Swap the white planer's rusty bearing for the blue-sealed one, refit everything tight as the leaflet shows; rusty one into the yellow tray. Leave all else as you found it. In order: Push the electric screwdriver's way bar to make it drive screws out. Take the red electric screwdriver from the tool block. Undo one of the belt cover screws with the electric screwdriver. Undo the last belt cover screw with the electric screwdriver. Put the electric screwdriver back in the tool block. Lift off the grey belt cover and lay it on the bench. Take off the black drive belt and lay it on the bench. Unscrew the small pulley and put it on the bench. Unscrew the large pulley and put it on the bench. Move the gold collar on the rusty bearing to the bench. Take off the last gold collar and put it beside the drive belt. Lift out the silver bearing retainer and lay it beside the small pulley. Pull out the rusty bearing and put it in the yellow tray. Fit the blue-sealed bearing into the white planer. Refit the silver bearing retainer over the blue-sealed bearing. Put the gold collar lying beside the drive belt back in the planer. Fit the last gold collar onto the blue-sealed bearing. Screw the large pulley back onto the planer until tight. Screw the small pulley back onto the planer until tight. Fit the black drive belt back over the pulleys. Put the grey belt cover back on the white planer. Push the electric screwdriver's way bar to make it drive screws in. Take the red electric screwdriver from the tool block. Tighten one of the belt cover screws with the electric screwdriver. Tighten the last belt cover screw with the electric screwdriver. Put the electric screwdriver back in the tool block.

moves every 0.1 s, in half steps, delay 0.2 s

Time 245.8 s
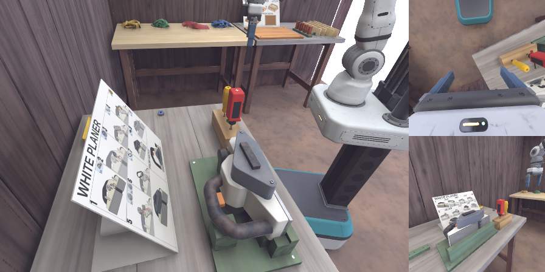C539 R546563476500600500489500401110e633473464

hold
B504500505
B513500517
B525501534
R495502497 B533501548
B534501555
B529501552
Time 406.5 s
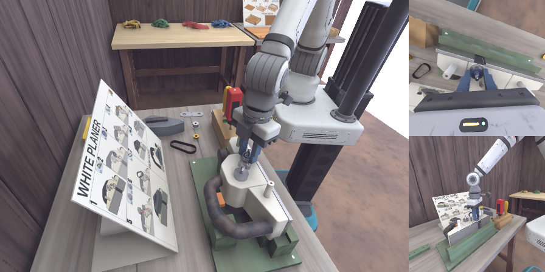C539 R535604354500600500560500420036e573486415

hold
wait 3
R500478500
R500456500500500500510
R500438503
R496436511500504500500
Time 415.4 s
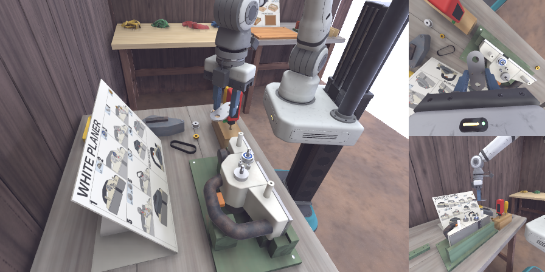C539 R521579365500600500584500446037e575479429

R551512413499478498500
R535532437499480498500
R521544463499484498500
R507542486500490500500
R502530496
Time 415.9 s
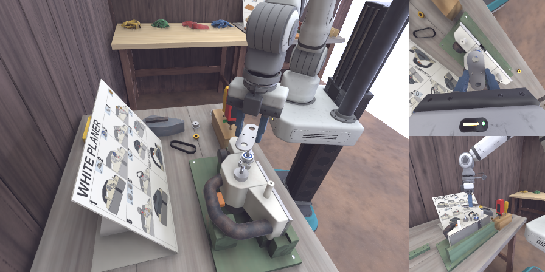C539 R532586346500600500593500463037e575484418

R500514500
hold
hold
hold
hold
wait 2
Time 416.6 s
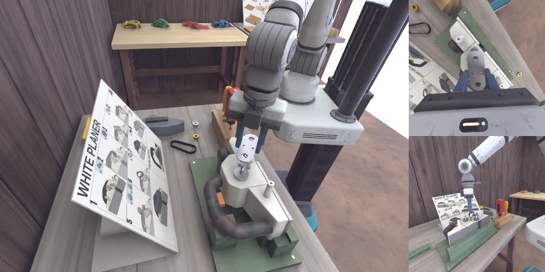C539 R532588346500600500593500464037e574485416

R500520500
R502538499
R502546499
R500538497
R500534500
R500532500
R500528500
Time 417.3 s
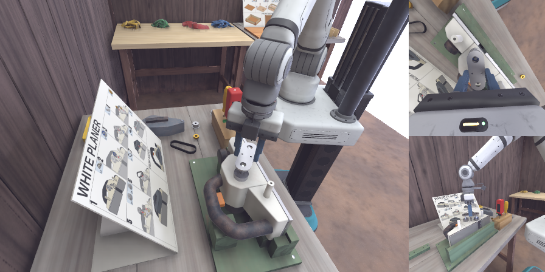C539 R532597346500600500593500464037e572488413

R501522502
R500514500
hold
hold
R500504500500500500511
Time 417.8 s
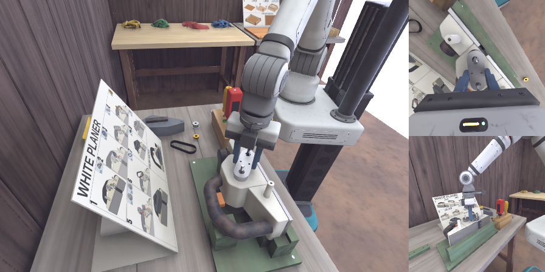C539 R532602346500600500593500464037e571489411

R500502500
hold
hold
hold
R500498500
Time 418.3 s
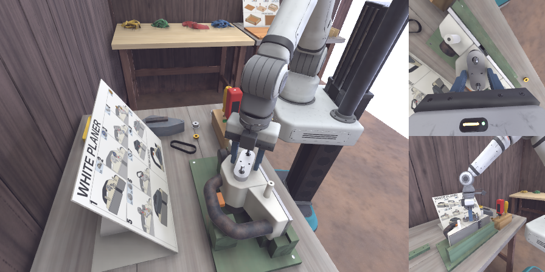C539 R532602346500600500593500464048e571489411

hold
hold
R500476500
R498454501500498500485
R492436509500494500500
R484438522500490500500
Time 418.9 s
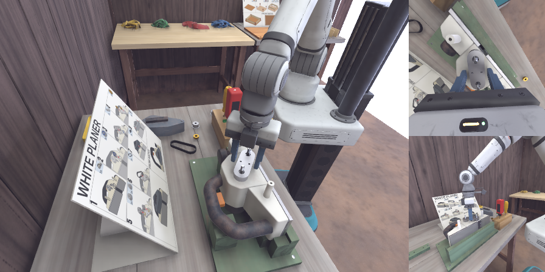C539 R532598346500600500593500464048e572488413

R461450547500484500500
R441464570500478500500
R434482576500478500500
R440494571500482500500
R446508571500484500500
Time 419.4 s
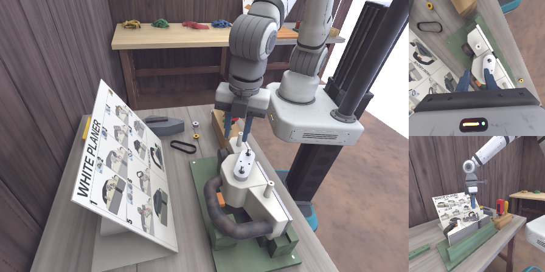C539 R522587358500600500598500478033e572483423

R448518577500482500500
R450536586500478500500
R456552592501478502500
R462566594501478502500
R467570593501478502500
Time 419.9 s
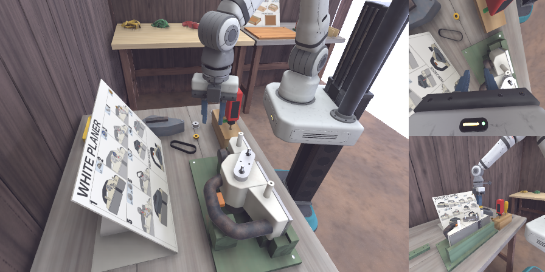C539 R508595380500600499600500497033e566482430

R473576590501478502500
R478578588501478502500
R481580588500478500500
R482578585500478500500
R484568573501482502500
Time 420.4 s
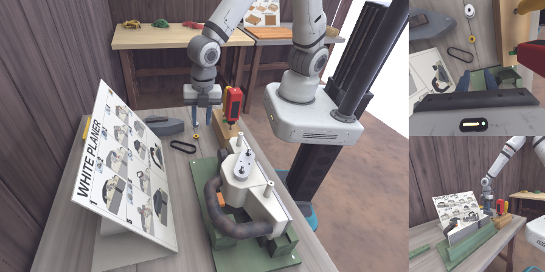C539 R502612400500600499599500514033e557485434

R486554557501486502500
R492536539501490502500
R495524525500494500500
R498510513
hold
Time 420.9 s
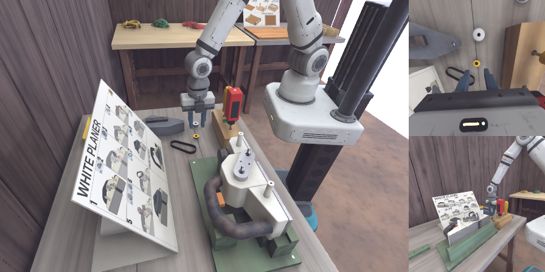C539 R499624413500600500597500526033e548490437

hold
hold
hold
R502520499
R499538498
R499552498
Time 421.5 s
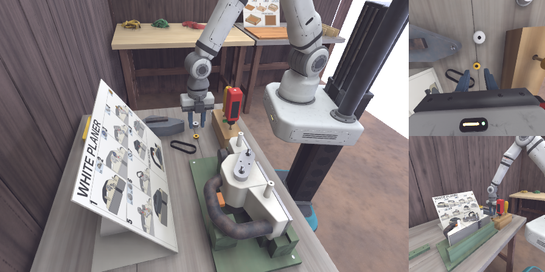C539 R499626414500600500597500526033e547490436

R499550498
R502540499
R500526500
R500512500
hold
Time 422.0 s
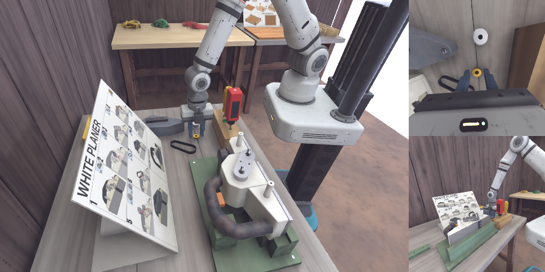C539 R499636413500600500597500526033e540496433

hold
R500500500501500502467
hold
hold
hold
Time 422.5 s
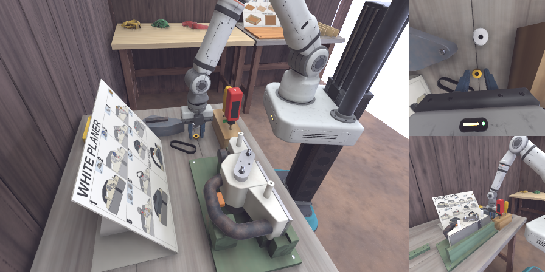C539 R499637413500600500597500526026e540497433

hold
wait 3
R502478496500506500500
R505454488500516500500
R513430470500528500500
R522420452500538500500
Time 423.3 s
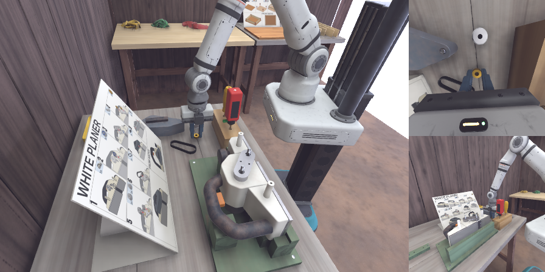C539 R499633412500600500598500521020e543494433

R526414435499544498500
R528414428499546498500
R531418423499546498500
R531420420500546500500
R532422419500546500500
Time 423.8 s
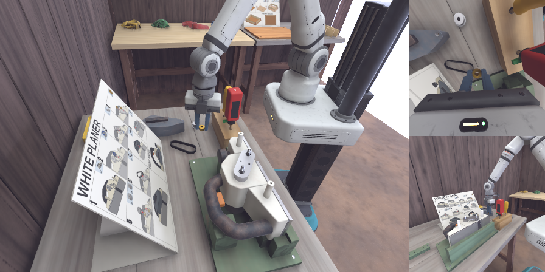C539 R506613397500600500599500485020e558485432

R532422419499546498500
R532424419499546498500
R532424419499546498500
R533428416499546498500
R534432412499546498500
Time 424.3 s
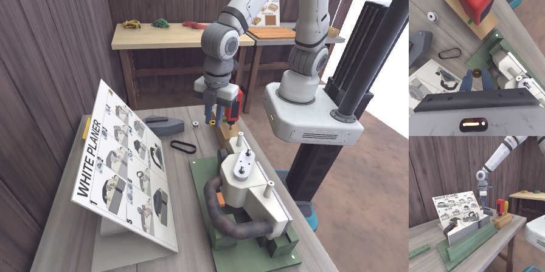C539 R514594377499600500585501447020e569481430

R536440407500548500500
R538448406502548499500
R537460409500544500500
R534476414499540498500
R531494420499538498500
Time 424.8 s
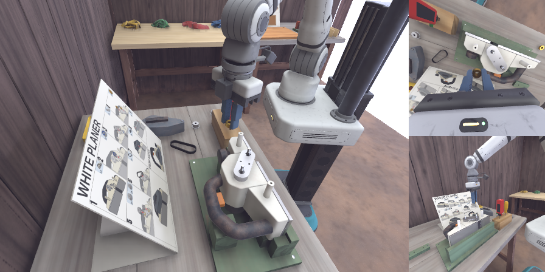C539 R523579354500600501558501418020e573482423

R528510428499536498500
R521530445500536500500
R514544464498532501500
R507542483498520501500
R502530496
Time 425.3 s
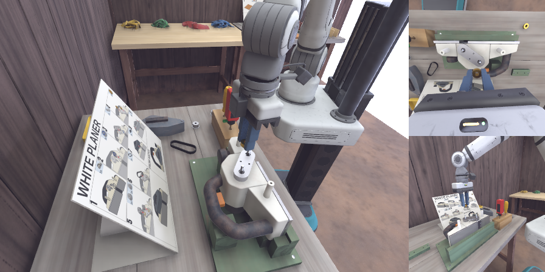C539 R529583339500600501530501404020e573488412

R500514500500502500500
hold
R500500500
hold
hold
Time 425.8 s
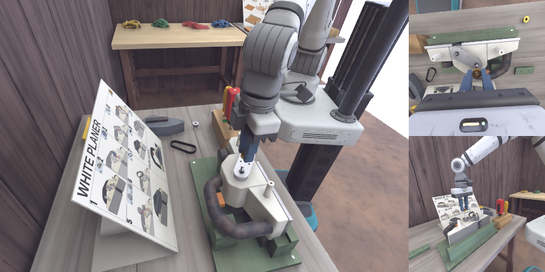C539 R529587338500600500526500403020e572489411

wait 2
R498518501
R497536503
R498544501
R499538498
R500534500
R500532500
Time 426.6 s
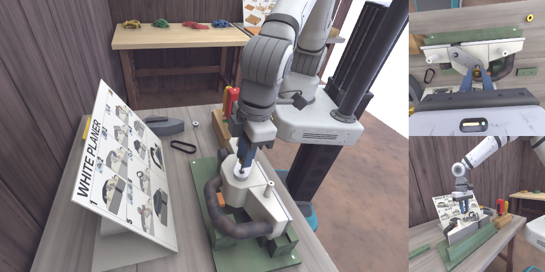C539 R529594338500600500526500403020e570491409

R500528500
R498524501
hold
R498506501
hold
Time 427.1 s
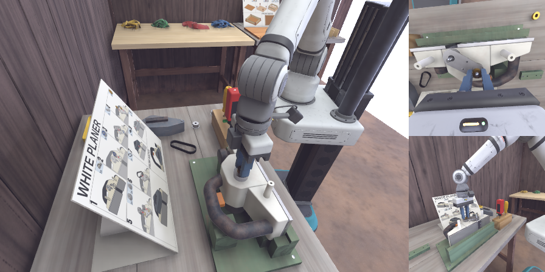C539 R529600338500600500526500403020e569493407

hold
R498502501500500500511
R498500501
hold
hold
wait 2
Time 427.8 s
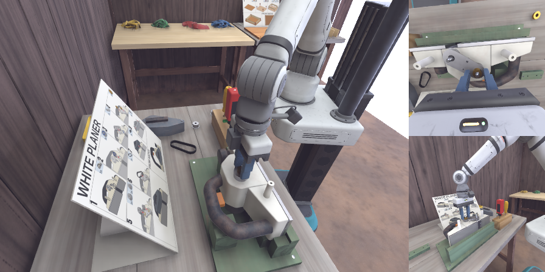C539 R529600338500600500526500403031e569493407

hold
R500478500
R502456499
R508436493500506500500
R520434483500512500500
R541450459500516500500
R561472439500518500500
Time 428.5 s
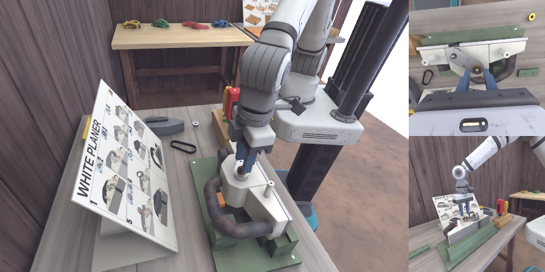C539 R530590337500600500522500403031e572490410

R576492423502520499500
R581502419502520499500
R579518420499520498500
R576538426499520498500
R565564435500522500500
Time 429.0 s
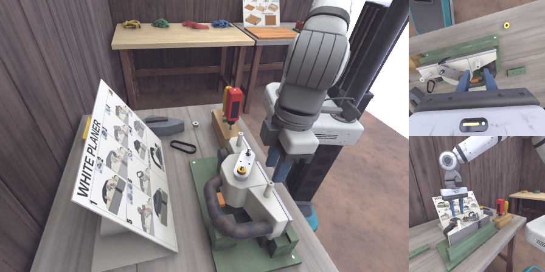C539 R546587321500600501508501400031e578494400

R558582442500520500500
R552590447500520500500
R552590447497520500500
R550590448497520500500
R550586451499518498500
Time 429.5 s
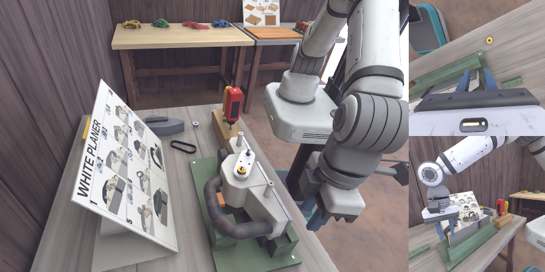C539 R562604306500600501490501401031e583507386

R543572458500516500500
R532558467500512500500
R523538477498508501500
R514524485497506500500
R508510493
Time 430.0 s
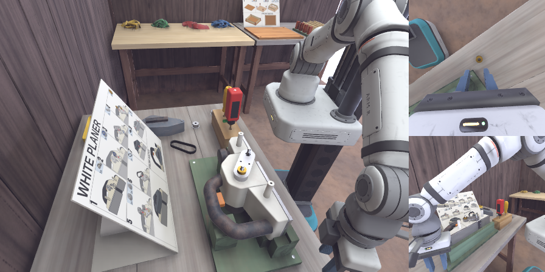C539 R572623295500600501476501403031e586520376

hold
hold
hold
hold
R499520498
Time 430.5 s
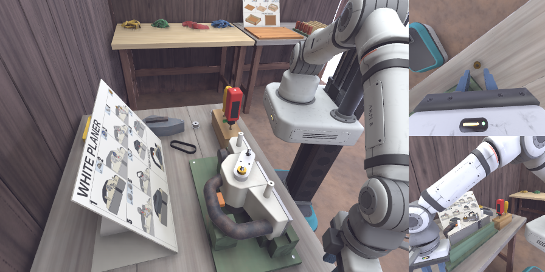C539 R574625294500600499474499403031e587521375

R499540498
R500554500503500500500
R500552500
R501542502
R500528500
hold
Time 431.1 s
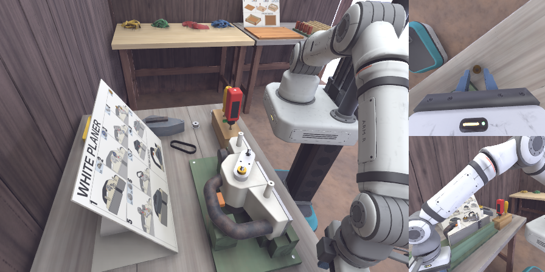C539 R574635294500600501474501403031e586528372

hold
R500500500
R500500500500500500469
hold
hold
hold
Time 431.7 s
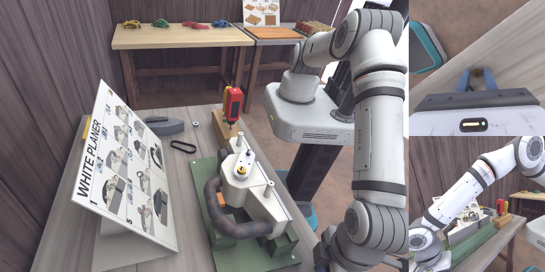C539 R574638294500600501474501403031e586529371

hold
hold
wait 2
R498480504499498498500
R498456510499494498500
R493430525500490500500
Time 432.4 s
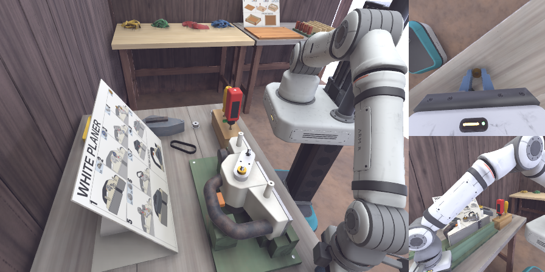C539 R574637294500600501475501403021e586528372

R487418543501488502500
R482412555500486500500
R479410564500486500500
R477412568502484499500
R478414569503484500500
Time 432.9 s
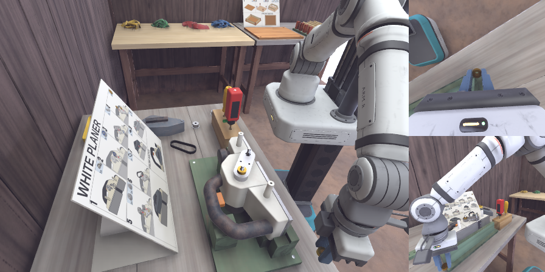C539 R570617305500600499485499401021e585510383

R478414572503484500500
R477416574500486500500
R474416573500486500500
R469420574500484500500
R462424575503484500500
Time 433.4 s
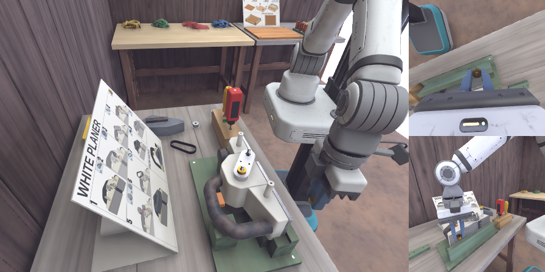C539 R564596322500600499498499400021e585492401

R455430576503484500500
R444440576500484500500
R437452574500484500500
R435468565501486502500
R437484552503486500500
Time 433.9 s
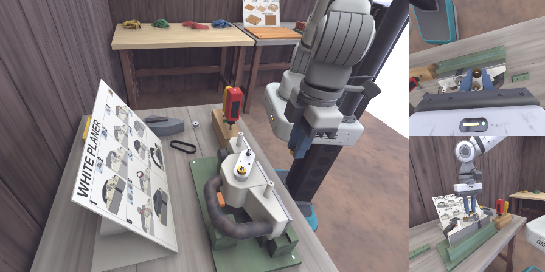C539 R550579343500600499513499401021e584481419

R436502545503488500500
R436514542500488500500
R450532533500488500500
R469542522500488500500
R485540508
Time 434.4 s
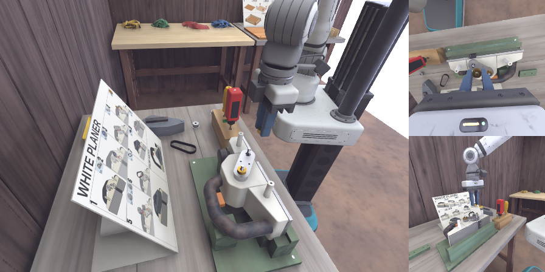C539 R537581352501600500523500403021e579480424

R494528502
R498514501
hold
hold
hold
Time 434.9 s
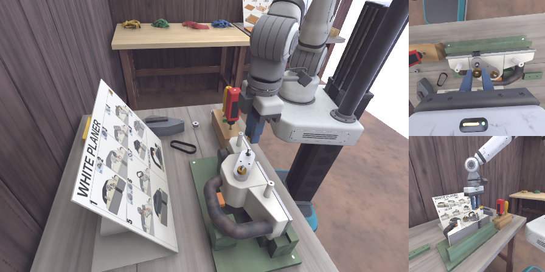C539 R535587354500600500526500403021e577482422

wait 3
R502518499
R503536500
R503546500
R500538500
R500534500
R500532500
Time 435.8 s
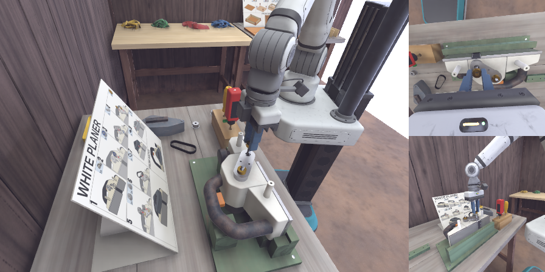C539 R535594354500600500526500403021e575483419

R500528500
R500522500
R500514500
hold
hold
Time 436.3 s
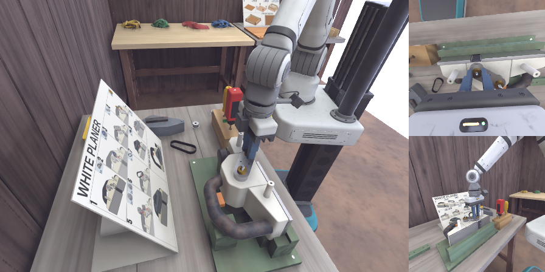C539 R535600354500600500526500403021e574485417

R500502500500500500511
R500500500
hold
hold
hold
hold
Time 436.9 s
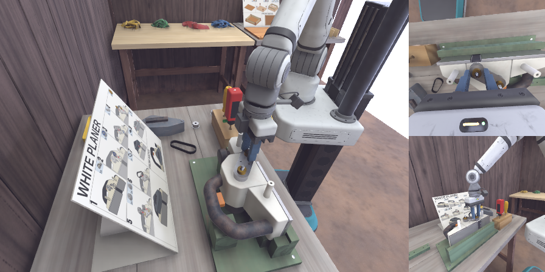C539 R535600354500600500526500403032e574485417

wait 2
R500478500
R500458503500500500514
R493442514
R482444529
R462456554
R447470579
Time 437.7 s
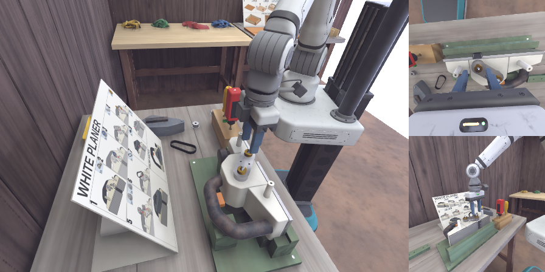C539 R534591356500600500526500403046e576482422

R437482592
R434490595
R434496595
R435498596
R437500598
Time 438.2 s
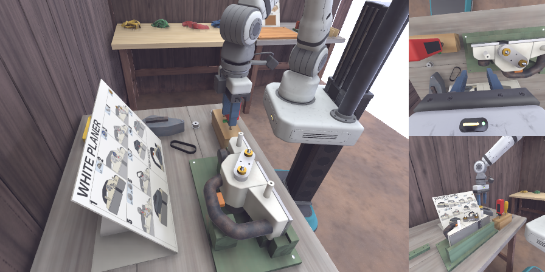C539 R519586377501600500526500403046e574478434

R440502598
R444506600
R453510605
R467516608501500502500
R480520611
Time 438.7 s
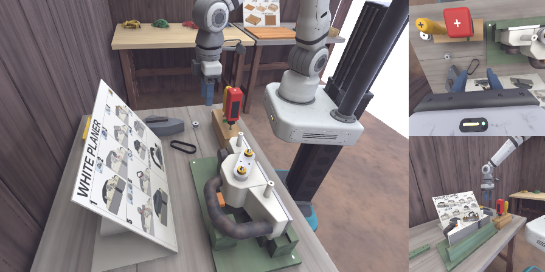C539 R504587402501600500526500403046e570477442

R497528612
R510534608
R523536599
R531536590
R535534576
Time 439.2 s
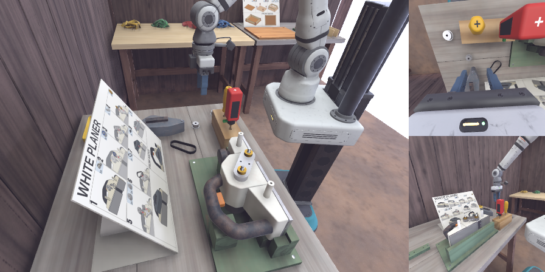C539 R503594429500600500526500404046e571476451

R535534568
R538542568
R542554575
R540570574
R537578563
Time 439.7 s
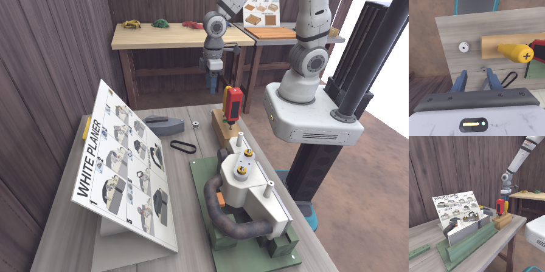C539 R513605447500600500526500404046e572475457

R525574544
R515564527
R506546513
R504530505
R501514502
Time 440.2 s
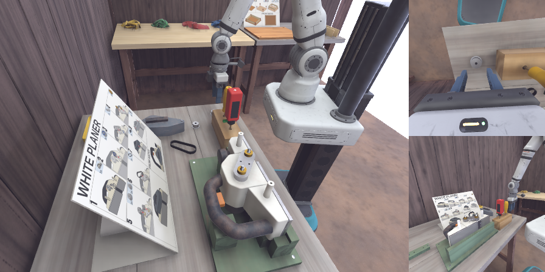C539 R518621458500600500526500404046e560479460

hold
hold
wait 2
R497522500
R496544501
R496560501
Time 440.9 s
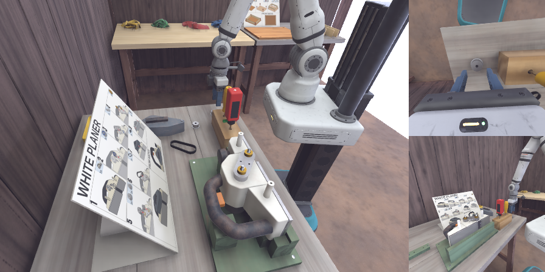C539 R519624458500600500526500404046e557481460

R497558500
R502546499
R500530500
R500514500
hold
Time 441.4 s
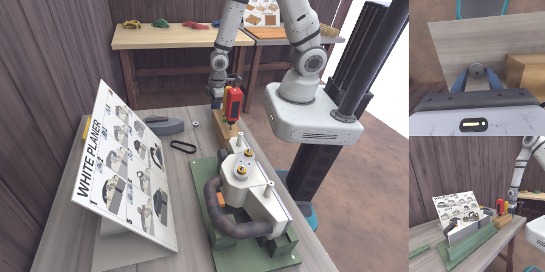C539 R518637458500600500526500404046e544488459

hold
R500500500500500500460
R500500500500500500460
R500500500500500500460
hold
R501498502500500500464
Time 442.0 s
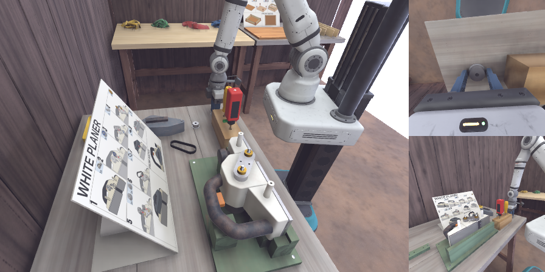C539 R518637458500600500526500404036e544489459

hold
hold
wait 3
R500476500500490500500
R500450497500476500500
R499418496500456500500
